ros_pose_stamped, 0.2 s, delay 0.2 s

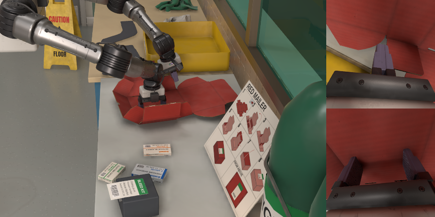R 520 -120 815, 0 0 -100, 98 21 0, 81. L 633 62 867, 31 6 -95, -93 -18 -31, 0. Camera 413 -1868 1827, 8 86 -50, 100 -8 1
right_pose: {position: {x: 0.5197, y: -0.1198, z: 0.8149}, orientation: {x: -0.629, y: -0.777, z: -0.001, w: 0.000}}
right_gripper: {position: 0.0813}
left_pose: {position: {x: 0.6330, y: 0.0620, z: 0.8665}, orientation: {x: -0.762, y: 0.628, z: -0.100, w: 0.124}}
left_gripper: {position: 0.0000}

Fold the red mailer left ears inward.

right_pose: {position: {x: 0.5161, y: -0.1202, z: 0.8050}, orientation: {x: -0.626, y: -0.780, z: -0.001, w: 0.000}}
right_gripper: {position: 0.0815}
left_pose: {position: {x: 0.5955, y: 0.0554, z: 0.8893}, orientation: {x: -0.759, y: 0.629, z: -0.108, w: 0.132}}
left_gripper: {position: 0.0005}
